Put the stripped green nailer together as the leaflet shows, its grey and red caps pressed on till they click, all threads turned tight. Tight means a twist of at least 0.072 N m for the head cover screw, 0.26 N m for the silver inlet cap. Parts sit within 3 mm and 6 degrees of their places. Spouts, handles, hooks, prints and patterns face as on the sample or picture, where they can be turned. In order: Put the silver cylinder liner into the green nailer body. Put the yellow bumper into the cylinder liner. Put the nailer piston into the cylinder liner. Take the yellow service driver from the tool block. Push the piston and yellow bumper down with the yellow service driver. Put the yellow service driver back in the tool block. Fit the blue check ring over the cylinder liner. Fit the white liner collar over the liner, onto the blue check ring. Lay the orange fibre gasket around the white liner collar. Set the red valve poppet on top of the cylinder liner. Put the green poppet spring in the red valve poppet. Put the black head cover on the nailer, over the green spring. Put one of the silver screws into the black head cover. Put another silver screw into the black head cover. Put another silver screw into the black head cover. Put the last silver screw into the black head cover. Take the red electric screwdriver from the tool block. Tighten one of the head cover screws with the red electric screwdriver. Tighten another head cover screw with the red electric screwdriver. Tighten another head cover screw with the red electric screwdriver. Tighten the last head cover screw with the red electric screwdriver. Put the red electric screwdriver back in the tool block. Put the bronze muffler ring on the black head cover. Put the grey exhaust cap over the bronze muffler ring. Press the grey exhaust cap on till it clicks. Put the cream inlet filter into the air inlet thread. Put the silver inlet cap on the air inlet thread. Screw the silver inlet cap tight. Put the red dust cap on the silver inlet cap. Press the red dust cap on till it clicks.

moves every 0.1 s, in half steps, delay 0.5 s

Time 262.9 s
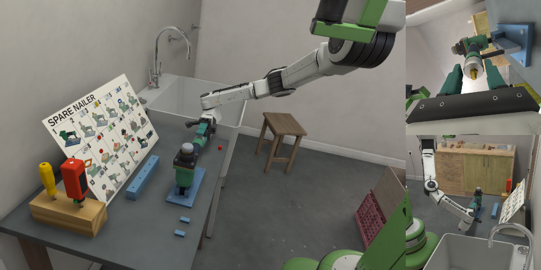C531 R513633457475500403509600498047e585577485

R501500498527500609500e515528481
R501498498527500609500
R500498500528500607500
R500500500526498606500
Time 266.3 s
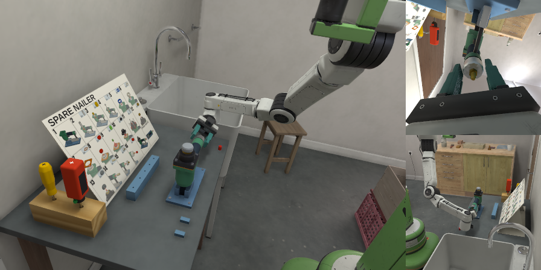C531 R512633457476500403588542478045e589595468

R501498498477500414500
R500498500474500394500e503482520
R500498500473500391500
R502498501473500391500e504480522
R502498501473502391500
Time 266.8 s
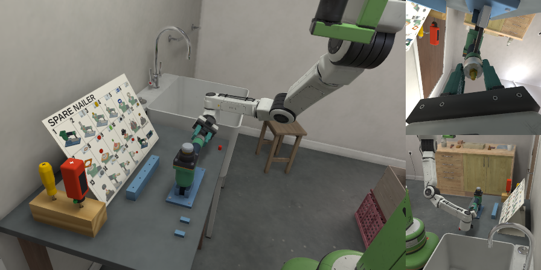C531 R512633457476500403588542478038e589595468

R502498501473502391500e501478523
R503498499475500392500
R503498499475500392500e498474526
R503498499475500392500
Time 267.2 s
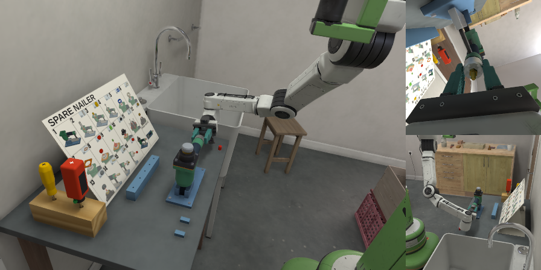C531 R512633457476500403593472477038e589592472

R502498501475500392500e493472526
R502498501473500391500
R502498501473500391500
R502498501473500391500e501492507
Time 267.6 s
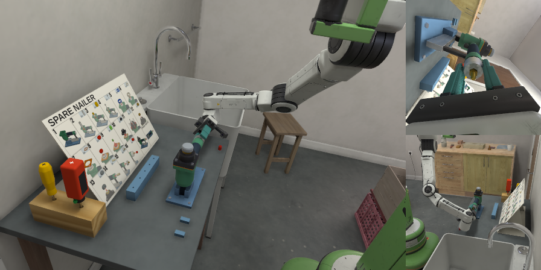C531 R512633457475500403545412489038e589588476

R502498501475500392500
R502498501475500392500e502498501
R502498501473500391500e504502497
R502498501473500391500e501502498
